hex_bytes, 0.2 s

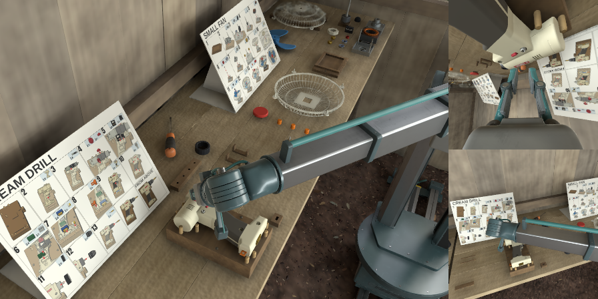R -20 789 708, -26 74 63, -93 -1 -37, 21. Base. Camera 920, 3 67 74, 100 -5 0

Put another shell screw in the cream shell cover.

6EC7E98CF811B3781BC75800800800
